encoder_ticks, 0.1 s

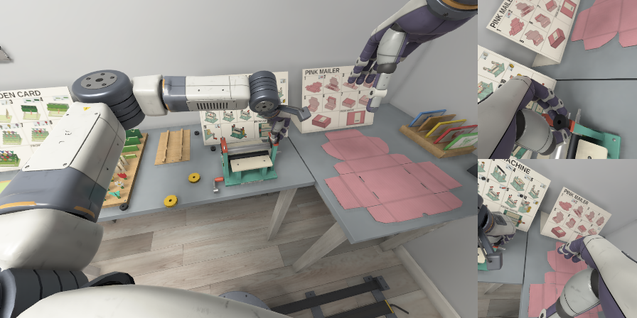R joints 123 42 -80 109 -90 98 -113, 481 -137 405, 0 0 -100, 100 0 0, 96, tips 15 -12 123, 21 106 124, 4 106 125, -13 107 122, -28 104 102. L joints 98 24 -94 96 67 -63 53, 600 -7 172, 2 0 -100, -90 43 -2, 17, tips 15 -29 124, 23 -60 126, 6 -62 125, -10 -43 56, -22 -42 51. Torso joints 628. Base. Camera 128 18 540, 67 16 -72, 23 -97 0
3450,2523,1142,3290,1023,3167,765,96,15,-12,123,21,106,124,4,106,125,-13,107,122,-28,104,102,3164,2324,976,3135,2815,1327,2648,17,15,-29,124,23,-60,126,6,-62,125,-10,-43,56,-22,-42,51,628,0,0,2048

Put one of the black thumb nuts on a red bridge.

3450,2523,1142,3290,1023,3167,765,96,15,-12,123,21,106,124,4,106,125,-13,107,122,-28,104,102,3158,2325,973,3138,2807,1332,2652,2,16,-39,122,23,-56,124,6,-55,123,-10,-43,56,-21,-41,51,628,0,0,2048
